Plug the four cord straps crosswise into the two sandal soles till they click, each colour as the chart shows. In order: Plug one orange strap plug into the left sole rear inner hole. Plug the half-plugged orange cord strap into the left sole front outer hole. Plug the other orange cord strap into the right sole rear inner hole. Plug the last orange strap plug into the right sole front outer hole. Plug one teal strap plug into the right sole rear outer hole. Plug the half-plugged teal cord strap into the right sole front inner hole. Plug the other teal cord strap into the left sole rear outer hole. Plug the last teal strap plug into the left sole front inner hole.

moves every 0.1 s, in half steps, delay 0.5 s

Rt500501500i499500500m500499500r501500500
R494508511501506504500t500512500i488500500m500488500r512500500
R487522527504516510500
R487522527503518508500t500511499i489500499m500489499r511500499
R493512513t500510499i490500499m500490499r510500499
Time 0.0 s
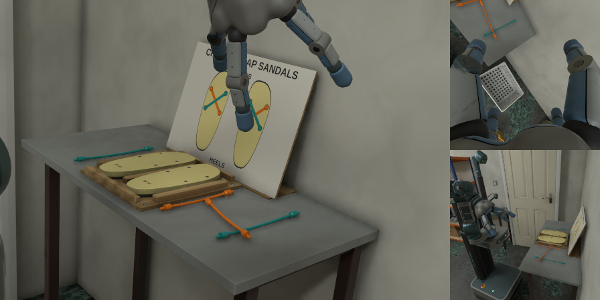C517 R519531440542578547581492441160t500407658i593500658m500593658r407500658e431497400

Rt500511500i489500500m500489500r511500500
Rt500513500i488500500m500488500r512500500
Rt500513500i488500500m500488500r512500500
Rt500512500i488500500m500488500r512500500
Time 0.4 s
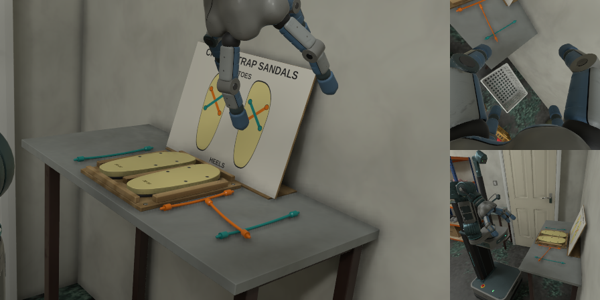C517 R518534443542579546577497436146t500418658i583500658m500583658r417500658e428497401

Rt500512500i488500500m500488500r512500500
Rt500512500i488500500m500488500r512500500
Rt500512500i488500500m500488500r512500500
Rt500512500i488500500m500488500r512500500
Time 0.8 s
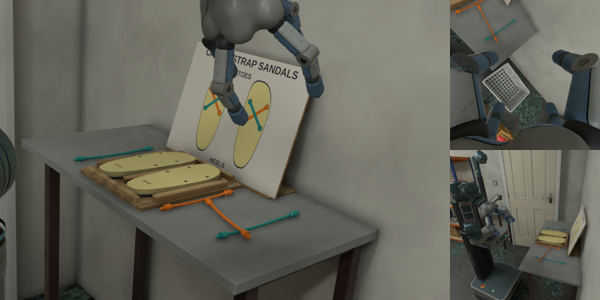C517 R517534444543579544575497434120t500432657i571500658m500571658r429500658e426497402

R500500503501500501500t500512500i488500500m500488500r512500500
R504502507503504503500t500512500i488500500m500488500r512500500
R508506514504508504500t500512500i488500500m500488500r512500500
R511510523506510506500t500512500i487500500m500487500r513500500e506500520
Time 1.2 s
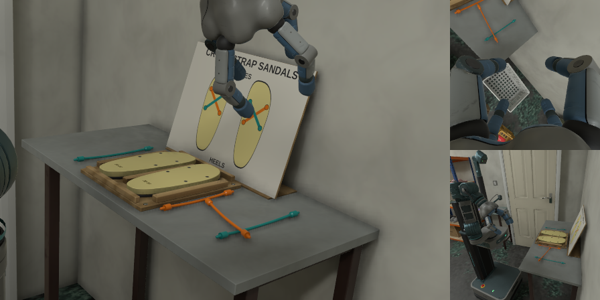C517 R517534444543579544575497434091t500447657i557500658m500557658r443500658e426497402

R515514530507514507500t500511500i487500500m500487500r513500500e506502528
R518518535508518509500t500505500i488500500m500488500r512500500e506502534
R517520542510522510500t500504500i494500500m500494500r506500500e504502538
R515524550511526511500t500501499i498500499m500498499r502500499e503502545
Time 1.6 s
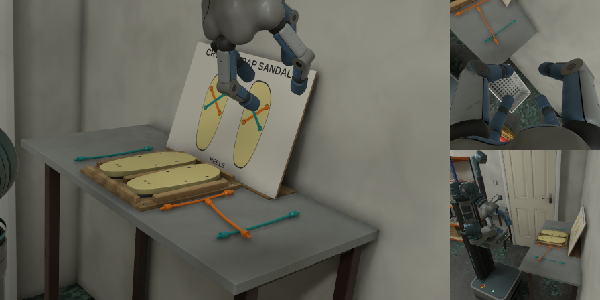C517 R518535445542579545574499433062t500462657i543500658m500543658r457500658e426497402

R513528555511528514500t500506498i494500497m500494497r506500497e501504552
R508532559511530514500t500501500i498500500m500498500r502500500e497504557
R504536561511532514500t500503499i493500498m500493498r507500498e490506561
R494540562508532514500t500506498i489500496m500489496r511500496e484506564
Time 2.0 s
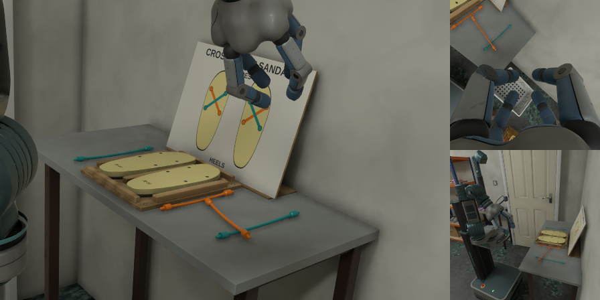C517 R521538451543579545566507425037t500473658i529500658m500529658r471500658e428497407

R487542564508534514500t500509496i486500494m500486494r514500494e477508568
R479544561508536514500t500497502i504500502m500504502r496500502e469508568
R470548558508536514500r491500504e464510566
R462548552507534513500e459510563
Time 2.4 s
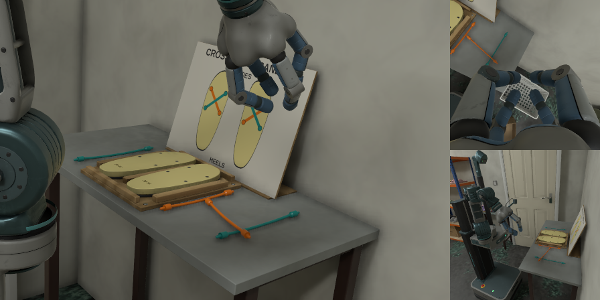C517 R524544463543579543548520414029t500476657i525500656m500525656r475500656e428498417

R456548547504532513500e452510559
R452546539503532511500t500499500e449510554
R448544532503530508500e446510548
R446542525503528508500e446510542
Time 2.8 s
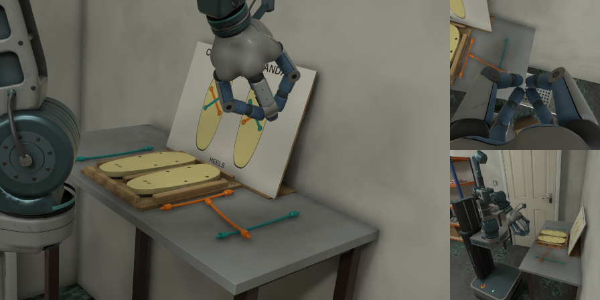C517 R520554476544581537522530407018t500480656i517500654m500517654r483500654e424499431

R448538518501526507500e450510535
R452534514500522506500e455510528
R456528510500520506500e460506522
R463524506499516504500e467506518
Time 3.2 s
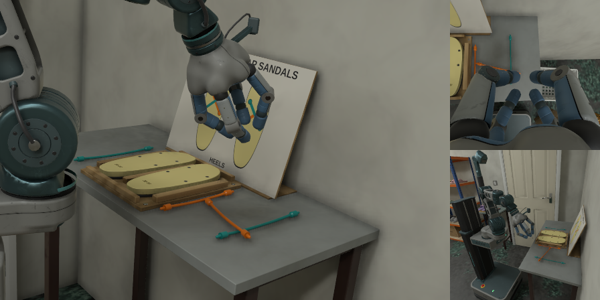C517 R511564485545584530497535406030t500475658i524500657m500524657r475500657e415501444

R472518503500512503500e475504511
R480512500500508503500e483502508
R490506499
hold
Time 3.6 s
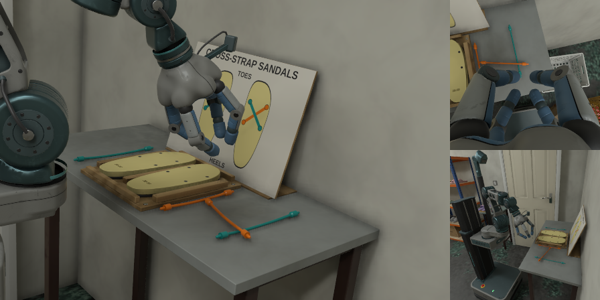C517 R500572489546586523479536409031t500475658i525500657m500525657r475500657e404503451

hold
hold
B501500502
B503500510
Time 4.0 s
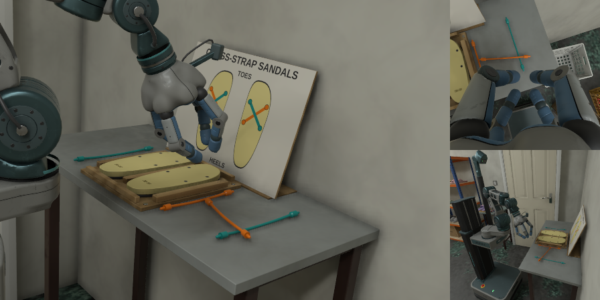C517 R495575489546586520471536411031t500475658i525500657m500525657r475500657e398504454

B506500523
R500500503 B509500538
B513501550
R498500501 B516501559
R498500501 B518501565
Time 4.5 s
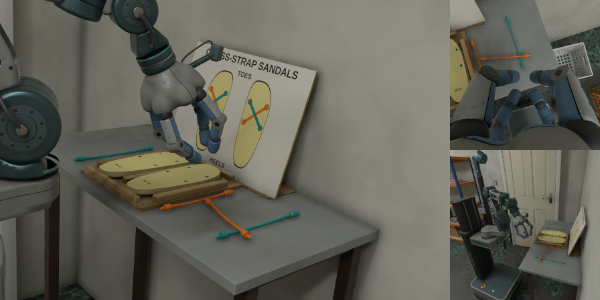C517 R495575489546587520471536411031t500475658i525500657m500525657r475500657e398504454

R498500501 B519501570
B520501574
B520501574
B519501571
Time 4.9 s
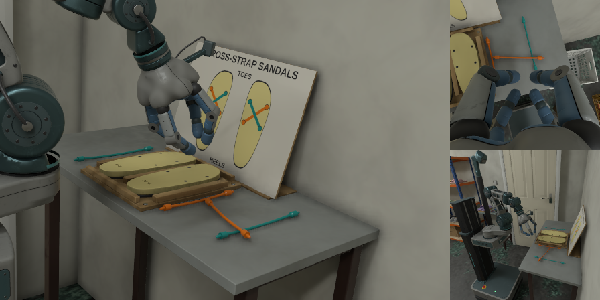C517 R490575503543587525480536409031t500475658i525500657m500525657r475500657e398504458

B518501566
B516501558
B513501548
B509501536
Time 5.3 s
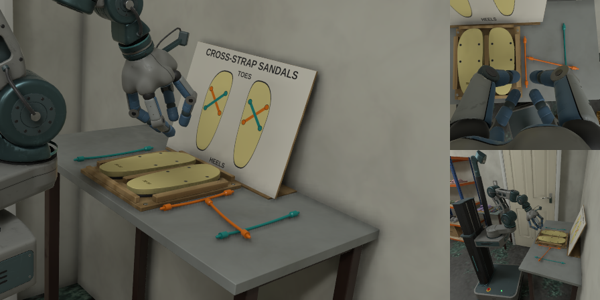C517 R477575528537587533500536407031t500475658i525500657m500525657r475500657e396504465

B506500522
R502500498 B503500509
R504500499
hold
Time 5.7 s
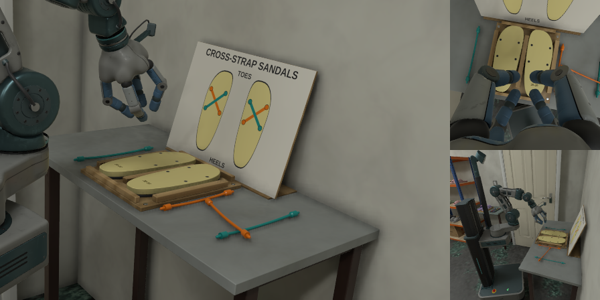C517 R459576550530587540519535408031t500475658i525500657m500525657r475500657e393504471

hold
hold
E493502
E471507
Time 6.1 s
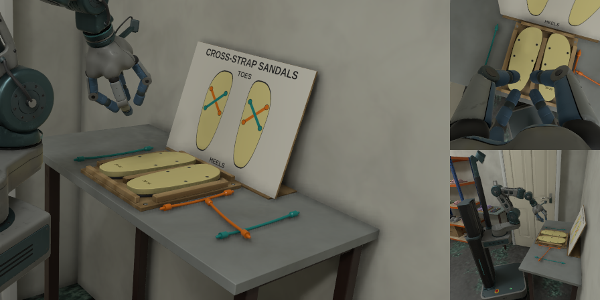C517 R452576557527587542526535410031t500475658i525500657m500525657r475500657e392504473

E439515
E409522
E392527
E393526
